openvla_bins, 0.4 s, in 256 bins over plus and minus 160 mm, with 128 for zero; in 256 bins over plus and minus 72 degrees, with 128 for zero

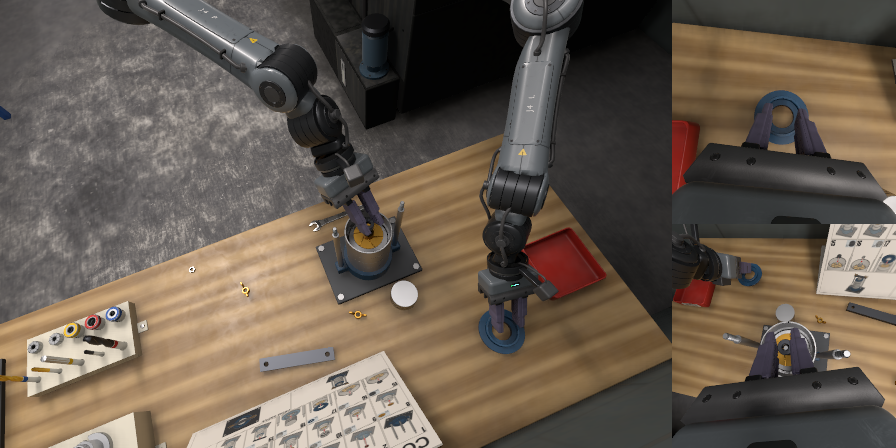R 62 -2 668, 46 76 46, -78 59 -21, 21. L 346 195 728, 21 88 42, -97 25 -4, 33. Base. Camera 821, -7 -42 -90

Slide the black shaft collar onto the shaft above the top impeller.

129 133 140 128 128 128 0 129 131 129 128 128 128 200 128 128 128
